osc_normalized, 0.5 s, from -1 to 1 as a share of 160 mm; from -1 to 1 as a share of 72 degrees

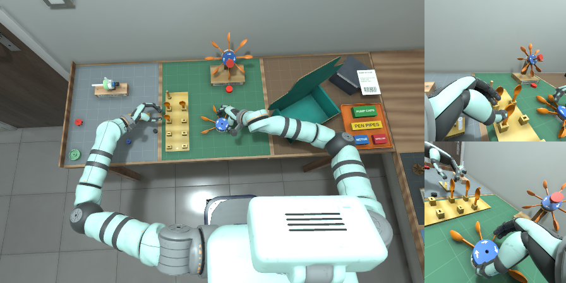R 498 87 51, -14 37 -92, 94 35 0, 66, tips 13 0 104, 18 79 105, 3 79 105. L 527 341 89, -1 -82 -57, -100 0 2, 21, tips 13 -22 105, 18 -56 105, 3 -56 105. Base. Camera 161 147 967, 27 -1 -96, -5 -100 0

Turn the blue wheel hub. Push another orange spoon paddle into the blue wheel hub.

[-0.002, -0.018, -0.125, -0.002, 0.001, 0.028, -0.35, -0.001, 0.044, 0.000, -0.003, -0.029, 0.001, 0.000, -0.027, -0.001, -0.004, -0.145, -0.098, 0.005, -0.006, 0.000, 0.72, 0.001, -0.033, 0.002, 0.000, 0.029, -0.001, 0.002, 0.031, 0.000, 0.000, 0.000, 0.000]
